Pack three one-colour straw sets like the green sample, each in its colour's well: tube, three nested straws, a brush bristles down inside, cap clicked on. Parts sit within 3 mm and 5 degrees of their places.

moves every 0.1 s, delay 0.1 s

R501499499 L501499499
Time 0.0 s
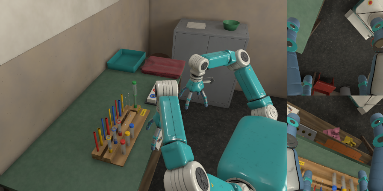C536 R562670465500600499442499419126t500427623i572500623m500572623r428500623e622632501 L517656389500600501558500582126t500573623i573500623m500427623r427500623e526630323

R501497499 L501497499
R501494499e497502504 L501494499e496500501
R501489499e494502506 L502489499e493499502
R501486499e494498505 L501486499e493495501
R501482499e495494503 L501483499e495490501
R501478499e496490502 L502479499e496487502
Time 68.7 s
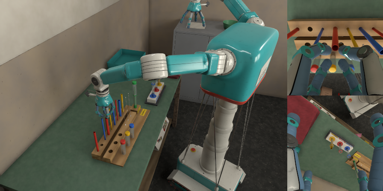C536 R575607582500600500452500412126t500427623i572500623m500572623r428500623e630571624 L449681450500600500456500590020t500517623i517500623m500483623r484500623e508597419

L500516500
L501508500
L501502499
hold
hold
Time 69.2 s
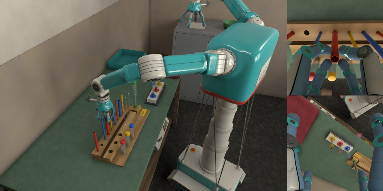C536 R575607582500600500452500412126t500427623i572500623m500572623r428500623e630571624 L449688450500600500456500590020t500517623i517500623m500483623r484500623e506600422

Lt500496500i497500500m500504500r504500500
Lt500495500i496500500m500505500
Lt500495500i496500500r505500500
Lt500495500i495500500m500505500r505500500
Lt500495500i495500500m500505500r505500500
Lt500500499i495500500m500501500r501500500
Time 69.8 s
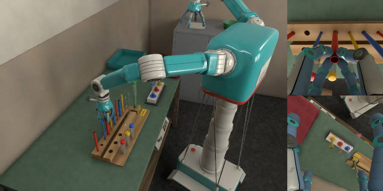C536 R575607582500600500452500412126t500427623i572500623m500572623r428500623e630571624 L449688450500600500456500590012t500512623i513500623m500487624r488500623e506600422

Lt500492495i489500494m500513493r512500493
Lt500484490i478500485m500524484r523500485
L501497500t500478485i471500476m500531476r530500476
L501487500i472500478r529500477
L501475500i473500479
L503467500t500480486
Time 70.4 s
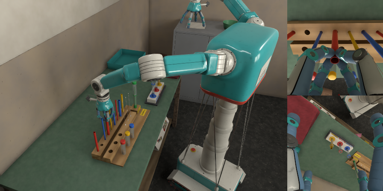C536 R574607582500600500452500412126t500427623i572500623m500572623r428500623e630572624 L449686450500600500456500590007t500510622i510500622m500489623r490500622e506599421

L508465499
L520464500
L534464500
L545469500
L549475500
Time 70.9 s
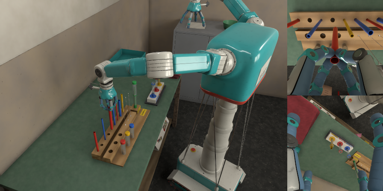C536 R574607582500600500452500412126t500427623i572500623m500572623r428500623e630571624 L457668450500600500456500590007t500510622i510500622m500489623r490500622e514591412

L551480502
L551482504
L550483509500500499500
L548483515
L542484524501500498500
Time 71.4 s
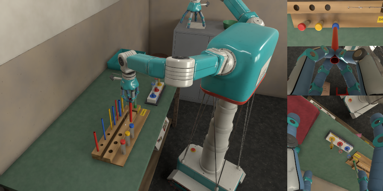C536 R575607582500600500452500412126t500427623i572500623m500572623r428500623e630572624 L483657453499600500456500590007t500510622i510500622m500489623r490500622e528590397

L535484533502500498500
L526485541502500499500
L519487545502500499500
L512489548502500499500
L507490550502500499500e472487538
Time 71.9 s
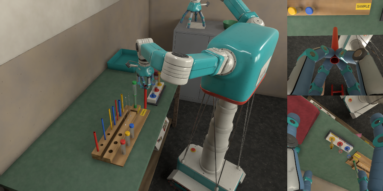C536 R575607582500600500452500412126t500427623i572500623m500572623r428500623e630571624 L499650469500600502456498590007t500510622i510500622m500489623r490500622e524588402

L503491550502500499500e474487541
L501490550502500499500e476490543
L502492550503500499500e479492544
L502493550
L503493550502500500500
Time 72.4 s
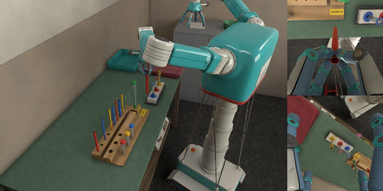C536 R575607582500600500452500412126t500427623i572500623m500572623r428500623e630571624 L502645499503600506456496590007t500510622i510500622m500489623r490500622e510582424

L505493550502500499500
L508494550503500499500
L510495549
L515496548502500500500e499494545
L520497547502500500500
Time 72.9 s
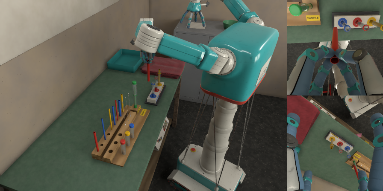C536 R574607582500600500452500412126t500427623i572500623m500572623r428500623e630571624 L504643526504599509456493590007t500510622i510500622m500489623r490500622e503580449

L524501544502500500500
L526507539503500500500
L521514529
L514518518
L506512508
